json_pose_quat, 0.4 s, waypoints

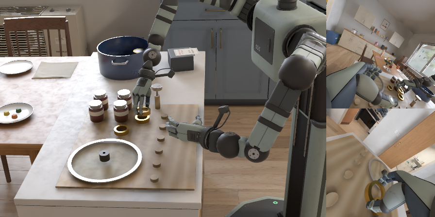R 534 -146 903, 10 11 -99, 64 76 15, 50, tips 13 8 105, 20 69 106, 4 70 105, -8 35 47. L 486 214 1052, -16 -98 -14, -99 16 0, 71, tips 12 2 104, 17 -81 105, 4 -81 105, -11 -81 102. Base. Camera 847 1394 1792, -21 -84 -49, -96 27 -5
{"right": {"position": [0.534, -0.146, 0.903], "rotation": [0.027, 0.342, 0.937, 0.069], "gripper": 0.050, "thumb": [0.013, 0.008, 0.105], "index": [0.020, 0.069, 0.106], "middle": [0.004, 0.070, 0.105], "ring": [-0.008, 0.035, 0.047]}, "left": {"position": [0.486, 0.214, 1.052], "rotation": [0.499, 0.489, -0.577, 0.424], "gripper": 0.071, "thumb": [0.012, 0.002, 0.104], "index": [0.017, -0.081, 0.105], "middle": [0.004, -0.081, 0.105], "ring": [-0.011, -0.081, 0.102]}, "base": [0.000, 0.000, 0.000]}

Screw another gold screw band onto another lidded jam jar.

{"right": {"position": [0.587, -0.247, 0.926], "rotation": [0.032, 0.286, 0.952, 0.108], "gripper": 0.035, "thumb": [0.015, 0.047, 0.093], "index": [0.018, 0.049, 0.102], "middle": [0.005, 0.049, 0.099], "ring": [-0.008, 0.036, 0.047]}, "left": {"position": [0.486, 0.213, 1.052], "rotation": [0.498, 0.489, -0.577, 0.423], "thumb": [0.013, 0.003, 0.104], "index": [0.017, -0.082, 0.106], "ring": [-0.011, -0.082, 0.102]}}
